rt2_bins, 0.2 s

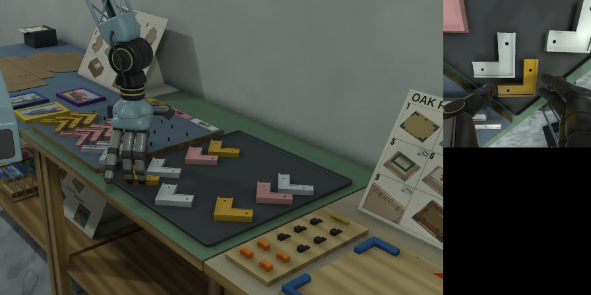R 458 166 41, -2 -2 -100, -51 -86 3, 89, tips 0 -57 176, 30 54 179, 0 55 179, -30 125 157. Base. Camera 117 -1204 693, 36 85 -40, 92 -39 1

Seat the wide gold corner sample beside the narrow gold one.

0 128 128 121 128 128 128 105 128 128 128 128 128 128 128 128 128 128 128 128 128 128 128
